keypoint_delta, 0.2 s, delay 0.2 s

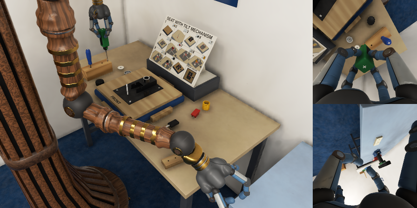R 263 829 510, 68 67 -31, 68 -73 -7, 21, tips 0 -20 163, 146 0 158, 0 20 163, -143 0 161. L -335 684 1544, 2 100 -2, -73 1 -68, 36, tips 0 28 179, 29 2 179, 3 -28 179, -26 -3 178. Base. Camera 1772, -1 62 78, 100 2 0

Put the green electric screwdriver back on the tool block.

R500500500496502500502496499t500499500i500500500m500500500r496500496 L458513528508501510486501488t498483491i476500487m499523487r522500488 B500500500
